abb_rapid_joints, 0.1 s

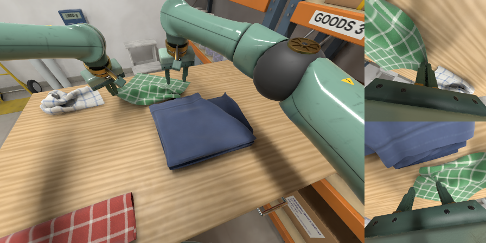R joints 114 -8 -93 36 121 -99 60, 698 25 888, 20 6 -98, -25 97 0, 54. L joints 130 39 -120 92 111 -83 117, 652 266 864, 31 15 -94, -64 76 -9, 3. Torso joints 165. Base. Head 0 50. Camera 227 0 1191, 64 0 -77, 0 -100 0
T_ROB_R: MoveAbsJ [113.8,-8.5,-92.5,35.7,121.4,-99.4,60.5], vmax, fine, tool0;
T_ROB_R: g_MoveTo 53.5;
T_ROB_L: MoveAbsJ [129.7,38.7,-119.6,91.6,110.8,-82.6,116.7], vmax, fine, tool0;
T_ROB_L: g_MoveTo 2.8;
Set_torso [165.5];
Set_base [0.0,0.0,0.0];
Set_head [0.1,49.9];

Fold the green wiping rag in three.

T_ROB_R: MoveAbsJ [113.8,-8.5,-92.5,35.7,121.3,-99.4,60.4], vmax, fine, tool0;
T_ROB_L: MoveAbsJ [132.2,42.0,-121.8,96.1,113.6,-85.3,123.5], vmax, fine, tool0;
T_ROB_L: g_MoveTo 5.7;
Set_base [0.1,-0.2,0.0];
